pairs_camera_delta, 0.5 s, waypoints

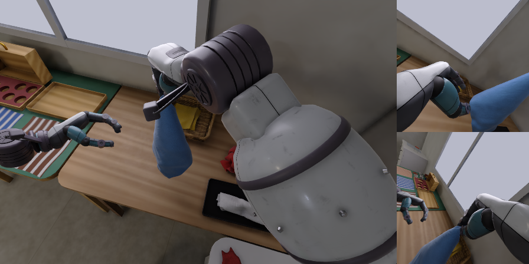R -75 -95 463, -17 33 93, -45 -86 22, 0, tips 19 51 154, 30 63 155, 5 62 154. L -285 9 638, 91 32 26, -12 81 -57, 42, tips 21 -27 153, 30 -90 155, 6 -89 155. Base. Camera 777, 7 -58 -81

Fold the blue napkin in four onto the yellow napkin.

R: position x=-2 y=-3 z=-1 rotation rx=-0.3 ry=-10.0 rz=-12.4 grip=+1 thumb thumb_x=+4 thumb_y=+18 thumb_z=-6 index index_x=-1 index_y=-12 index_z=-4 middle middle_x=+0 middle_y=-3 middle_z=-1 | L: position x=+0 y=+0 z=+0 grip=-1 thumb thumb_x=+0 thumb_y=+0 thumb_z=+0 index index_x=+0 index_y=-1 index_z=-1 middle middle_x=+0 middle_y=+0 middle_z=+0 | base forward=+0 left=+0 turn_left=+0.0
